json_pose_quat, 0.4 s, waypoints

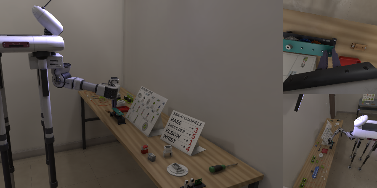R 668 114 90, 0 0 -100, -37 93 0, 14. Base. Camera 3 -1717 741, 43 86 -27, 90 -44 3
{"arm": {"position": [0.668, 0.114, 0.090], "rotation": [0.000, 0.190, -0.982, 0.002], "gripper": 0.014}, "base": [0.000, 0.000, 0.000]}

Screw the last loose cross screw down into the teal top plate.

{"arm": {"position": [0.668, 0.114, 0.091], "rotation": [0.000, 0.610, -0.792, 0.002]}}
